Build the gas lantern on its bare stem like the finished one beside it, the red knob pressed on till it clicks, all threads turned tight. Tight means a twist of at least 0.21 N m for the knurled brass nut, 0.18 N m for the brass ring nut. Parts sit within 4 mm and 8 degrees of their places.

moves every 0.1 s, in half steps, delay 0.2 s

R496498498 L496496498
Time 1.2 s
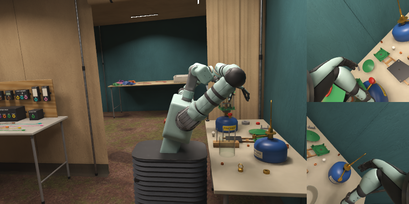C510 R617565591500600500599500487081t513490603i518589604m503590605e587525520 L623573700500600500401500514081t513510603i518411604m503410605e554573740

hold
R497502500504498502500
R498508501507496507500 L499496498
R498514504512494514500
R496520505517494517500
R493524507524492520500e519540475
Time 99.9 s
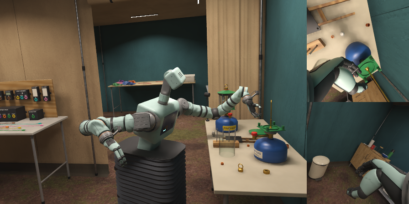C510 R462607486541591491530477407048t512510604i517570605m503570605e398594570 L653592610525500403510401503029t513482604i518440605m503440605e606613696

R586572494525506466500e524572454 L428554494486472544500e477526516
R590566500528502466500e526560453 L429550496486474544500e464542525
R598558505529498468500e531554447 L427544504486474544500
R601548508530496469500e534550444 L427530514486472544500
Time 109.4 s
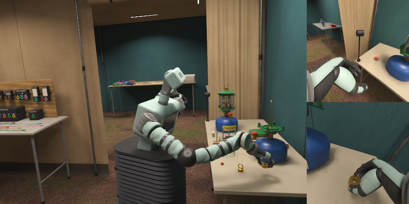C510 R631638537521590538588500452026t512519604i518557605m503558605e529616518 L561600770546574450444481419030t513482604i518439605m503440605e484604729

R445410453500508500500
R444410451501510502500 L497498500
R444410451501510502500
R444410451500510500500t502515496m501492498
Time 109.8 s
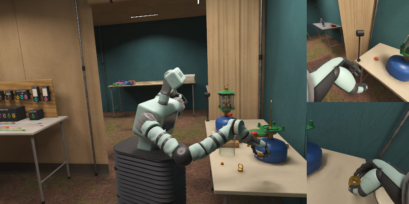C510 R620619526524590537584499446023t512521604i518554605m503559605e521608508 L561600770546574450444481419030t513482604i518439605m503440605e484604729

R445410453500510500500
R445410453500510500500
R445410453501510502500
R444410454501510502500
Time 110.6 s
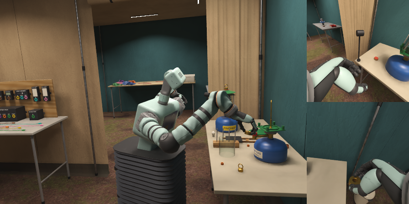C510 R596580505530590533574500433023t513521604i518554605m503559606e506585496 L560600769546574451444481419030t513482604i518439605m503440605e484604729

R448416456500508500500e484454499
R457430462500506500500
R466446472500504500500
R476462480500504500500
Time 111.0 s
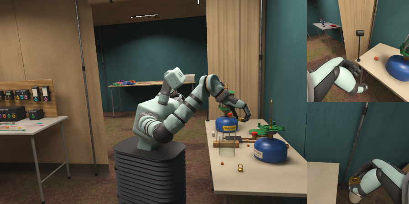C510 R585562495531590531570500429023t513521604i518554605m503559606e501574496 L560600769546574451444481419030t513482604i518439605m503440605e484604729

R485476489
R492486496t500514496m501491497
hold
hold
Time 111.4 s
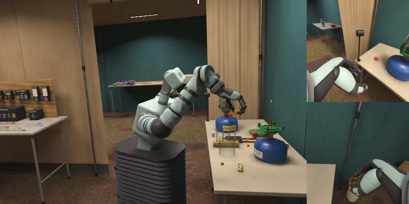C510 R581555491532590530569500427023t513521604i518554605m503559606e500571496 L560600769546574451444481419030t513482604i518439605m503440605e484604729

hold
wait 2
R500498503
hold
hold
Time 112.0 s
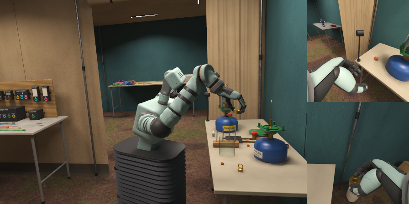C510 R581555491532590530569500427023t512521604i518554605m504559606e500571496 L560600769546574451444481419030t513482604i518439605m503440605e484604729

hold
B501503502
B503511509
B506523519
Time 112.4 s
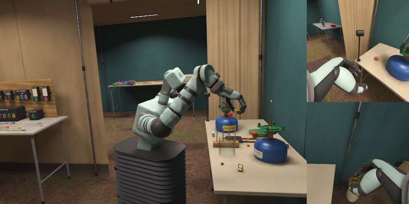C510 R581555491532590530569500427023t512521604i518554605m504559606e501571496 L560599770546574451444481419030t513482604i518439605m503440605e484604729

B508535528
B511545535
B513553541
B514558546
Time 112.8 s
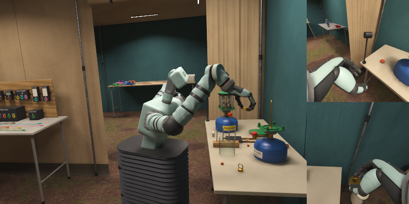C510 R603556510529590533574500433023t512521604i518554605m504559606e522571509 L559599786550574455451481415030t513482604i518439605m503440605e487604740

B514560548
R494494502 B513560547
B513558545
B512552541
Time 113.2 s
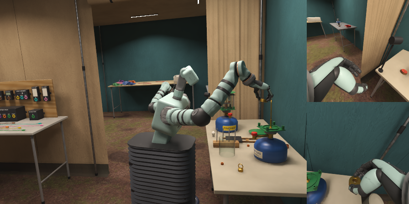C510 R638556550524590537583500445023t512521604i518554605m504559606e558571536 L555600816556574462464481409030t513482604i518439605m503440605e489604759

B510544535
B508535528
Ri499493498m500490496 B506524519
B503511509
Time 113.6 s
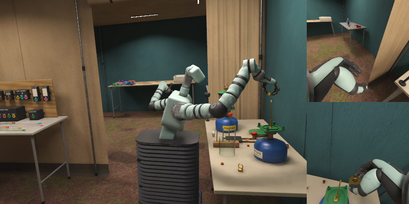C510 R660555584520590539589500454023t512521604i518554605m504559606e582571560 L549600839559574468474480406030t513482604i518439605m503440605e489604774

hold
hold
hold
hold
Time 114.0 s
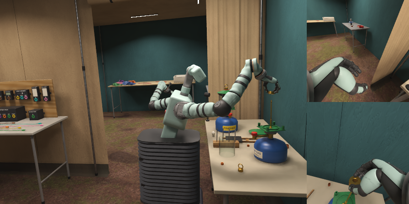C510 R662555587520590539590500455023t512521604i518554605m503558605e585571564 L547599841560574470476481405030t513482604i518439605m503440605e489604776

hold
hold
hold
R495514493502502499500
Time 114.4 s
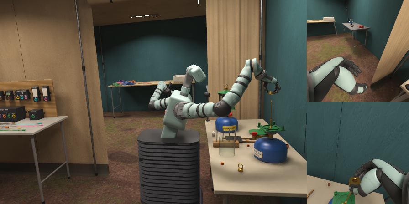C510 R663555588519590539590500456023t512521604i518554605m503558605e585571564 L547600842560574469476480405030t513482604i518439605m503440605e489604777

R496530491503502500500
R497528495
R499518498
R497508500
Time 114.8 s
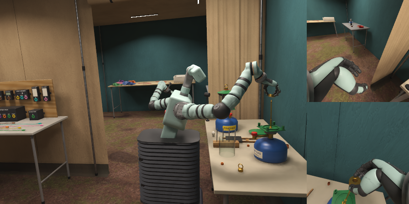C510 R662561586520589540589501455023t512521604i518554605m503558605e583574562 L547600841560574469476481405030t513482604i518439605m503440605e489604777

R497502500
hold
hold
hold
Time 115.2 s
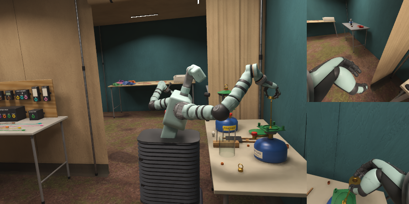C510 R662562586520589540589501455023t512521604i518554605m503558605e582575561 L547600841560574469476481405030t513482604i518439605m503440605e489604777

R496496501504502492500
R496496501511502485500
R494498499513500481500
R494500499513500481500
R494500499513500484500
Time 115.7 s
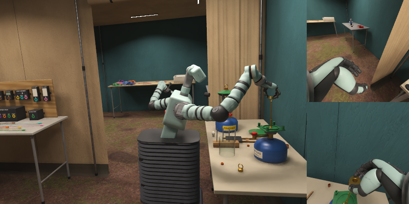C510 R662562586527585545589496454023t512521604i518554605m503558605e579579559 L547600841560574469475481405030t513482604i518439605m503440605e489604777

R497500500511500485500
R497512500508500490500
R497528500e493536497
R498544501e491540497
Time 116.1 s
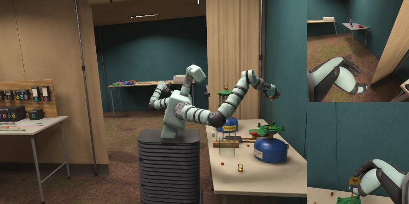C510 R662563586537577552588490453023t512521604i518554605m503558605e575585557 L547600841560574469476481405030t513482604i518439605m503440605e489604777

R498558501t499512497i500495499m501491496
R497570500t499509498i500497499m501493497
R497574500
R498566501
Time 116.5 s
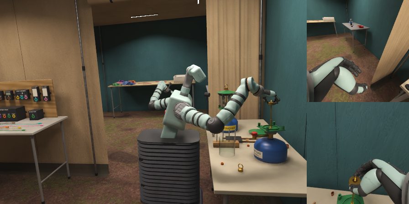C510 R662575586537577552588489453023t512521604i518554605m503558605e572595556 L547600841560574469475481405030t513482604i518439605m503440605e489604777

R498554501t500510498e489544505
R498536501
R498520501
R497508502
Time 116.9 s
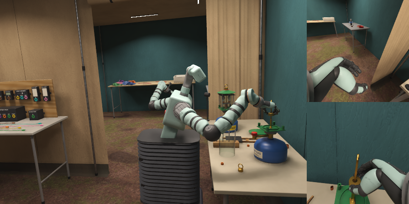C510 R662589586537577552588489453024t511520604i518554605m504559605e568604556 L547600841560574469476481405030t513482604i518439605m503440605e489604777

R497500500
hold
R498496501
hold
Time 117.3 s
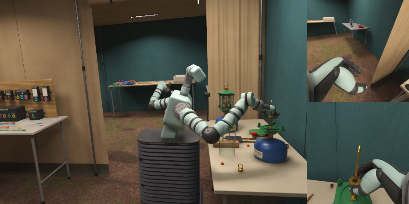C510 R662591586537577552588490453024t511520604i518554605m504559605e568605556 L547600841560574469476481405030t513482604i518439605m503440605e489604777

hold
R497496500502500499500
R497498500505500497500
R497500500508500497500t501510498i500498500
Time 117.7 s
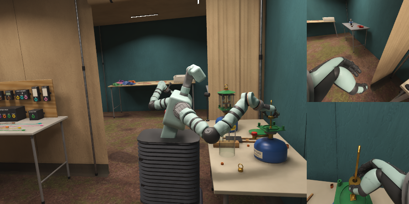C510 R662591586537577552588490453024t511520604i518554605m504559605e568605556 L547600841560574469476481405030t513482604i518439605m503440605e489604777

R499502498
R499504498
R498504501
R497504502
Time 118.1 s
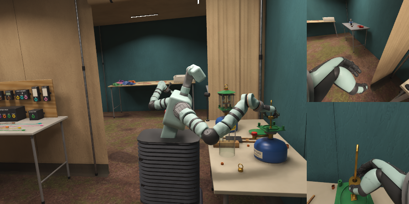C510 R662592586538574555588490453023t512520604i518554605m504559605e567607556 L547600841560574469476481405030t513482604i518439605m503440605e489604777

R498504501t501511498i499497499m500492497
R497504500t501512497i499496499m500491497
hold
R498498501t501513497
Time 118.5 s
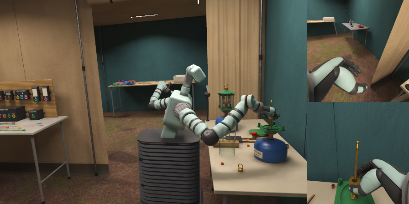C510 R662594586538574555588490453023t512520604i518554605m503558605e567608557 L547600841560574469476481405030t513482604i518439605m503440605e489604777

Rt501514497i500494499
Rt501515496i500493498m501490496
hold
hold
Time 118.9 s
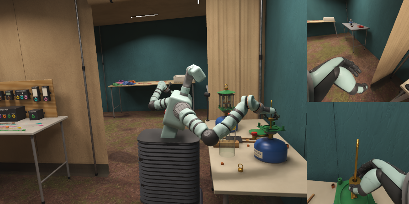C510 R662594586538574555588490453023t513521604i518554605m503558605e567608557 L547600841560574469476481405030t513482604i518439605m503440605e489604777

R497506500502500496500i499494498
R494516499503500493500
R496522498501500494500
R497524500
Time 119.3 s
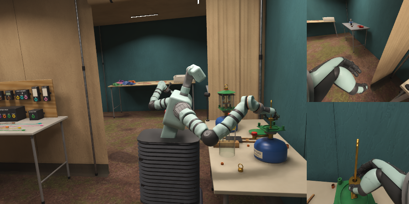C510 R662596586539573556587489453023t513521604i518554605m504558605e565611557 L547600841560574469476481405030t513482604i518439605m503440605e489604777

R497520500
R498510501
R498504501
R497500500
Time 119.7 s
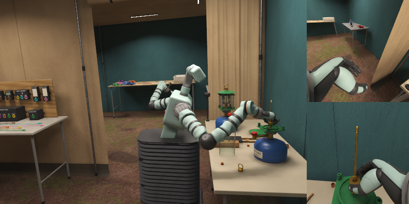C510 R662601586541572556587488453023t513521604i518554605m504558605e564614558 L547600841560574469476481405030t513482604i518439605m503440605e489604777

hold
hold
hold
R498496501502500499500
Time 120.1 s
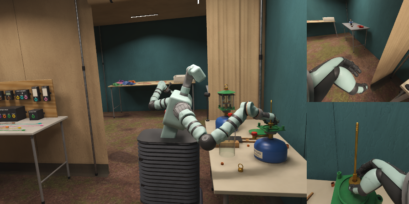C510 R662602586540572556587488453023t513521604i518554605m504558605e563615558 L547600841560574469476481405030t513482604i518439605m503440605e489604777

R498498501504500499500
R497502500
R497504500
R498502501
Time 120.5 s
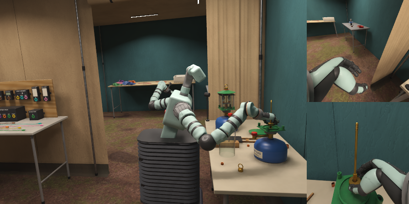C510 R662602586541571558587489453023t513521604i518554605m504558605e563615558 L547600841560574469476481405030t513482604i518439605m503440605e489604777

R498502501
R498502501
R497502500t499515496
hold
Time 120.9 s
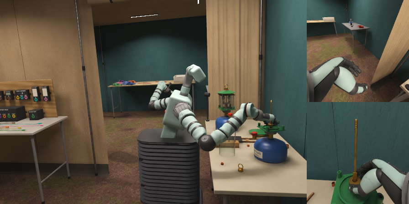C510 R662603586541571558587489453023t513521604i518554605m504558605e563616558 L547600841560574469476481405030t513482604i518439605m503440605e489604777

R497498500
hold
hold
R497498500500514500500e501506502
R496498501501530502500
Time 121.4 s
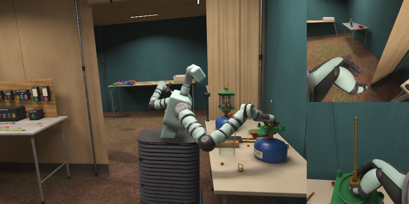C510 R662604586541571558587488453023t512521604i518554605m504558605e563616558 L547600841560574469476481405030t513482604i518439605m503440605e489604777

R493500505501548502500
R493500505500560500500e516498506
R495500503500552500500e527502511
R497498502500536500500
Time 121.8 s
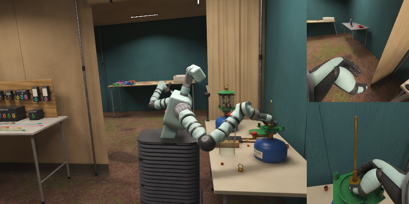C510 R662604586557571541567489426023t512521604i518554605m504558605e564616559 L547600842560574469476481405030t513482604i518439605m503440605e489604777

R497498502500520500500
R497498500500508500500
hold
hold
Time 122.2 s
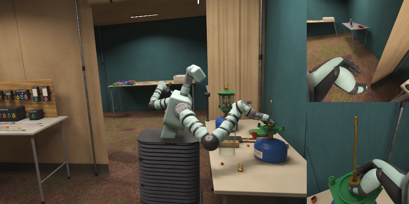C510 R662604586564571530552489415023t512521604i518554605m504558605e568616560 L547600842560574469476481405030t513482604i518439605m503440605e489604777

hold
R497498500500500500500
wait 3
Rt500509498i500496499m500494498
Rt500502500i500499500m500499500
Rt500499500i500501500m500501500
Rt500499500i500502500m500501500
Rt500498500i500503500m500502500
Rt500498500i500504500m500502500
Rt500497500i500505500m500503500
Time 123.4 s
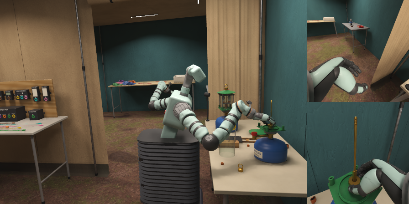C510 R661604586564571530552489415027t513519605i518556605m504561605e568616560 L547600841560574469476481405030t513482604i518439605m503440605e489604777

Rm500501500
Rm500499500
hold
R501496502496502512500i499502500m500499500
R505498504489506540500
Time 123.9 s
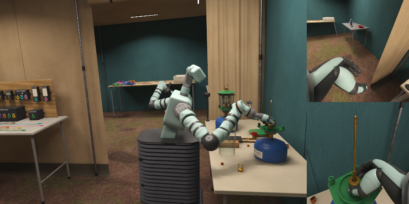C510 R662604586564571530552489415032t512516605i518560605m504562605e568616560 L547600841560574469475481405030t513482604i518439605m503440605e489604777

R509498506484508550500m500501500
R516494509487506531500
R511494512
R489496515
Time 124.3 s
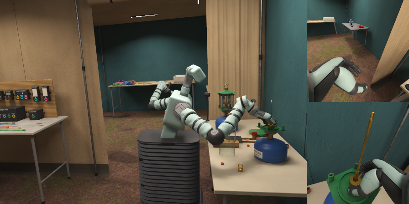C510 R663605587544587521550495414033t513516605i518562605m504562605e580606562 L547600841560574469476481405030t513482604i518439605m503440605e489604777

R468496510
R456498489m500496499
R457498474m500492499
R481496469i499491500
